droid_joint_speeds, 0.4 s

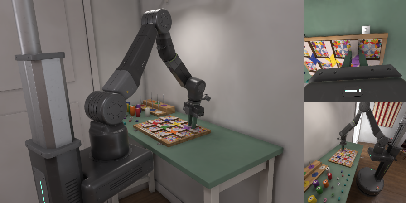R joints 2 52 85 15 42 3, 577 -38 34, 5 18 -98, -27 -94 -18, 21. Torso joints 475. Base. Camera -456 -707 478, 72 66 -24, 66 -75 -6

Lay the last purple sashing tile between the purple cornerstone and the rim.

[0.00, 0.00, 0.00, 0.00, 0.01, 0.00, 0.69, 0.000, 0.000, 0.000, 0.002]
